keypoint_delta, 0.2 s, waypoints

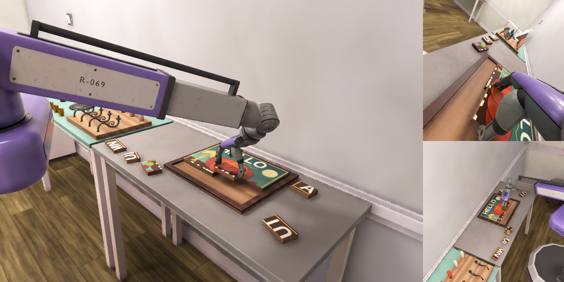R 69 474 869, 0 100 0, -68 0 73, 86, tips 14 -1 122, 24 100 120, 6 99 123, -8 29 64, -17 31 56. Base. Camera 1258, 1 40 92, 100 -2 0

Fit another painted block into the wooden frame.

R498502500491500512508500489t500512500i500496501m500492500r500500499l501500501 B500500500
